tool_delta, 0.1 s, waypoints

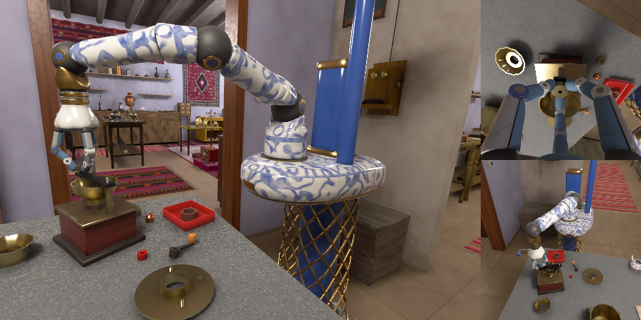R -391 165 620, 1 100 -1, 91 -1 42, 20, tips 0 -18 146, 15 8 145, -17 8 146. Base. Camera 1140, 1 22 98, 100 -4 0

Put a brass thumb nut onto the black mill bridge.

R500499501500500535487t500499500i500499500m499500500 B500500500
